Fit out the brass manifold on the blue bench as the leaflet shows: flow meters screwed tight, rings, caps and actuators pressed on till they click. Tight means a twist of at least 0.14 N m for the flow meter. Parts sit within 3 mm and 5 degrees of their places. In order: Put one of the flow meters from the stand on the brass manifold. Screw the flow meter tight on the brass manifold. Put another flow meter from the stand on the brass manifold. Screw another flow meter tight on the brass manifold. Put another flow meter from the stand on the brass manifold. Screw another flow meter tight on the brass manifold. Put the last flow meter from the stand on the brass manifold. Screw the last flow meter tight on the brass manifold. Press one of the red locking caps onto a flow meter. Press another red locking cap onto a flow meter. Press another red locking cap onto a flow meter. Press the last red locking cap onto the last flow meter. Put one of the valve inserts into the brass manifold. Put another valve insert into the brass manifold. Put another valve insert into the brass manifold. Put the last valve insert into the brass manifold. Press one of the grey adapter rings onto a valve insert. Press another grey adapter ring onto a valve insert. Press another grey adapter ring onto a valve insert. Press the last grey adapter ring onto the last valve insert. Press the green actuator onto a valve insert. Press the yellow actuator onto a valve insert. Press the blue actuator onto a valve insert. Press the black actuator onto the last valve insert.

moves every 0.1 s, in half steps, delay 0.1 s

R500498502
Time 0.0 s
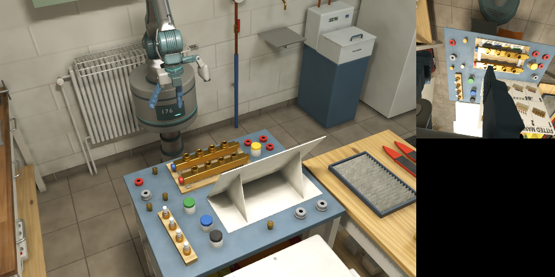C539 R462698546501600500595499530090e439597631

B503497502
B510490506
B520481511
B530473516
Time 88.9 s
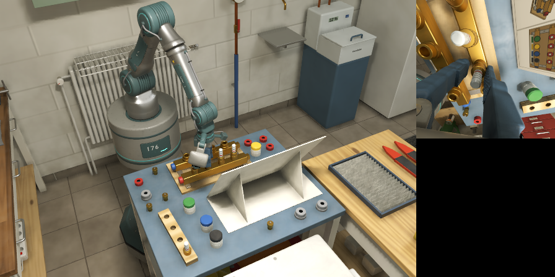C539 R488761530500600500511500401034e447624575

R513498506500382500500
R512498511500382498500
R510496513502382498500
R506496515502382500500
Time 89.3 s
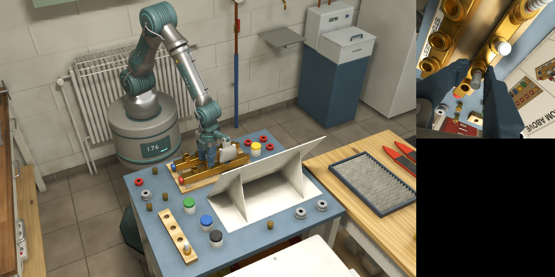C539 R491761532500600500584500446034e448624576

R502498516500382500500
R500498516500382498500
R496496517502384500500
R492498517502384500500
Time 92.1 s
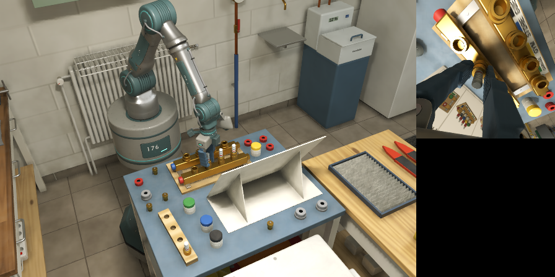C539 R490761536500600501566499575026e447623578

R503498492498616500500
R501498492496616501500
R499498490496616503500
R495498491498616502500
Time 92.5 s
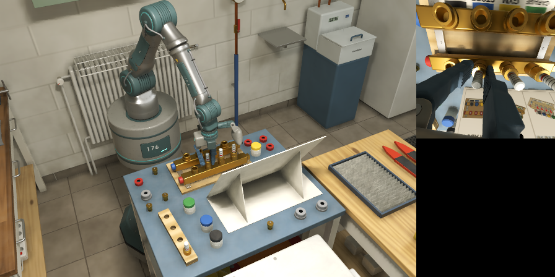C539 R491761533501600501600499499026e448624577

R493498491498616502500
R491498491498616502500
R489498493500616502500
R487498496500616502500
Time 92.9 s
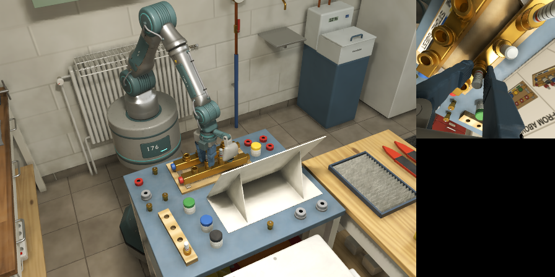C539 R489761531501600500564499423026e447624576

R486498498500616502500
R486498500500610502500
R486498502500598502500
R488498504500584502500
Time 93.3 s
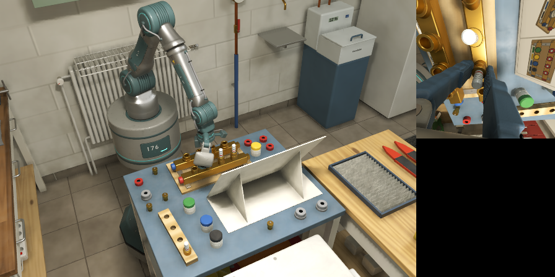C539 R487761530501600500488500401026e446624576

R491498505500566502500
R493498505502546502500
R494498503502522502500
hold
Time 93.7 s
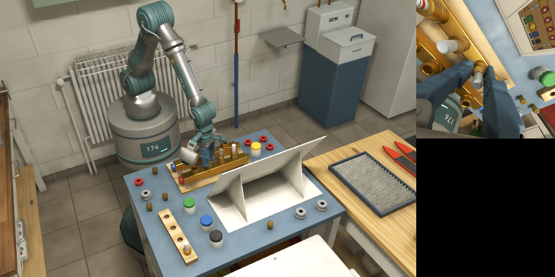C539 R486761531500600500455500411026e445623576

hold
R496498503500502500510
R496498503500502500509
hold
hold
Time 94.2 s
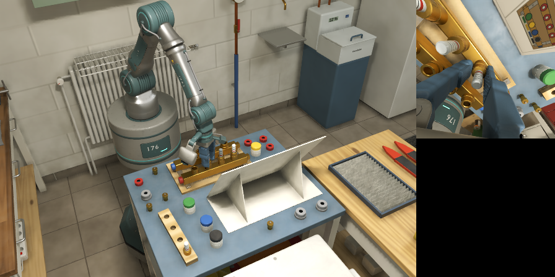C539 R486761530500600500454500411035e445623576

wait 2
R498496500
R498488498
R497462496
R498436498
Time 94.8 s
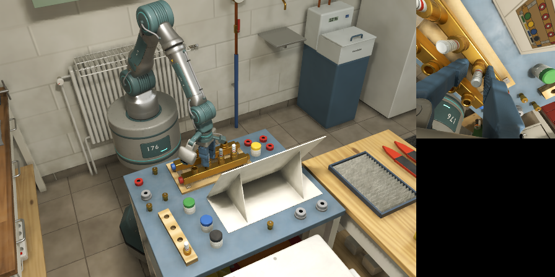C539 R485758530500600500454500411035e444622577

R498424500
R495428497500496500500
R489442481500482502500
R481458464502466502500
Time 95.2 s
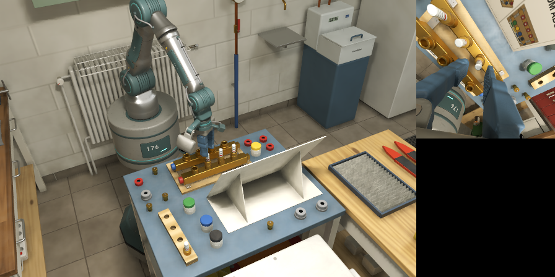C539 R484744528500600499459500409035e438617583

R470472442502446500500
R458480425500428500500
R448488412500416500500
R441496407500408500500
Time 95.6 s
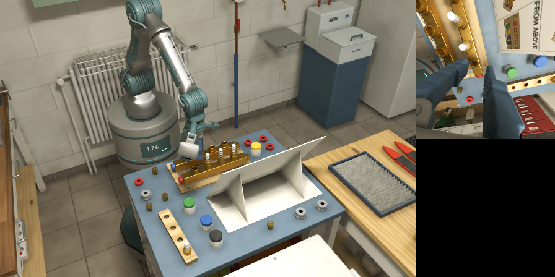C539 R477739513500600500508500400035e435619577

R435506404500406500500
R435512404500406498500
R444516401500406498500
R456516397498406500500
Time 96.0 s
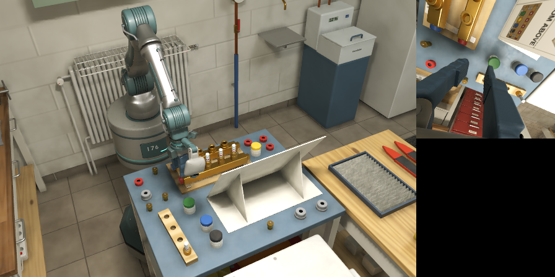C539 R464742491501600502571500430035e432626563

R475516392496404501500
R493514390496404501500
R512514391496406501500
R524514394496406501500
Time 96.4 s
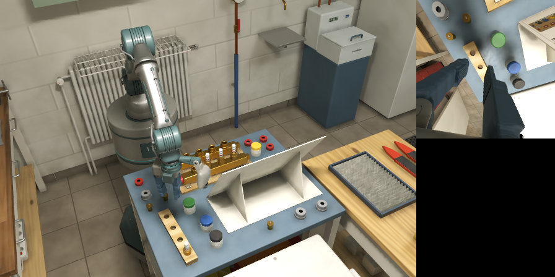C539 R462745467500600500600500494035e433639548

R535516398498406500500
R541520404500410500500
R541528418500420500500
R538532436500434500500
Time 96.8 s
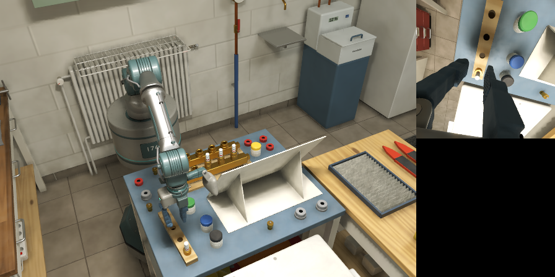C539 R469750446500600501582500557035e438662533

R527534460498456498500
R515532480498476498500
R507516495
R502504502
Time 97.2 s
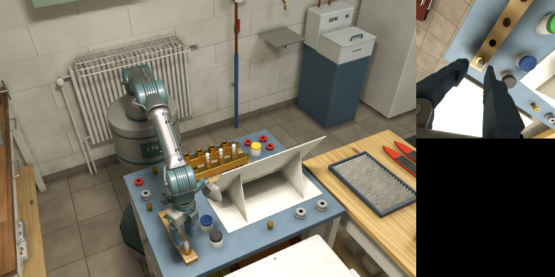C539 R473757440500600501568499574035e441675528

hold
hold
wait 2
R503498506
hold
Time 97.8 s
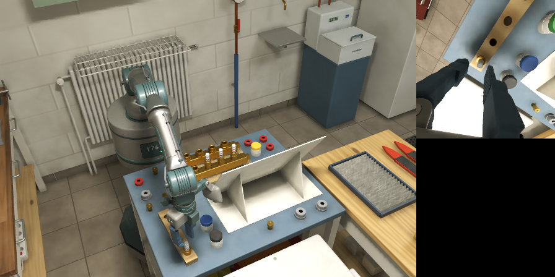C539 R473757440500600500568500573035e441675528

hold
hold
R501522506
R501548506
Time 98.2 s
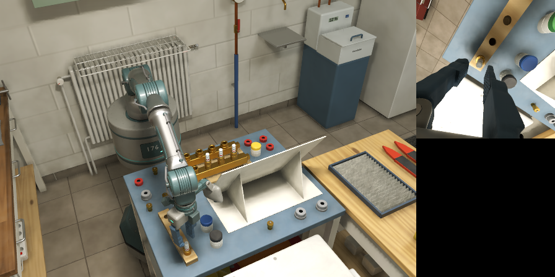C539 R474757440500600500568500573035e441675528

R501564506
R501562504
R500554502
R498542502
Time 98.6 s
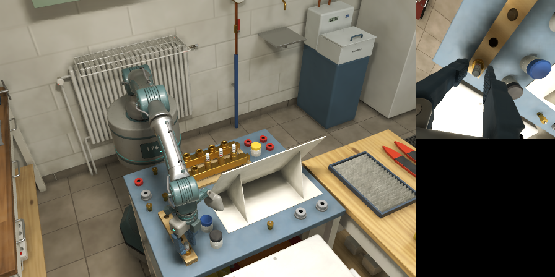C539 R474771440500600500568500573035e442681526

R496522501
R496504501
R496498501
hold
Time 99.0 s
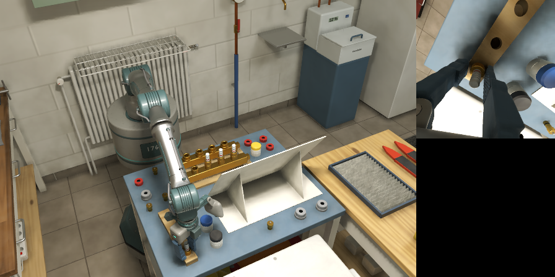C539 R474775440500600500568500573035e442683525

R498498502500500500480
hold
hold
hold
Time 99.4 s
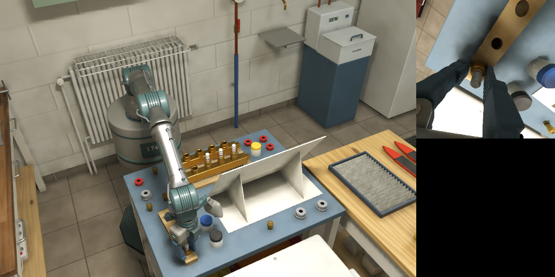C539 R474775440500600500568499573026e442683525

hold
hold
R499472504500498500500
R497450508500494500500
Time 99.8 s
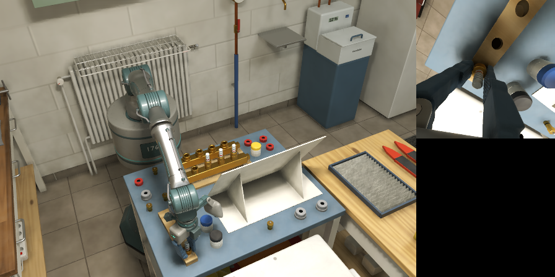C539 R473775440500600501568499573026e442682526

R491440523498480500500
R486448542500460500500
R478452563500438500500
R473460582500422500500
